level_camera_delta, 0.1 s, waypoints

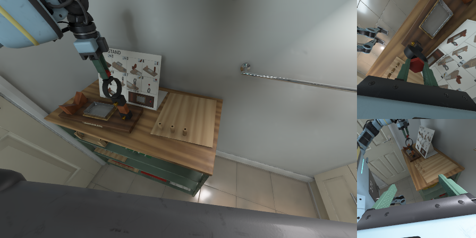R 341 159 112, -78 45 45, 52 6 85, 110. L -284 239 432, -1 100 -1, -20 0 98, 32. Base. Camera 529, 0 77 64, 100 0 0

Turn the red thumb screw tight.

R500501500500500500500 L499500500500537500470 B500500500
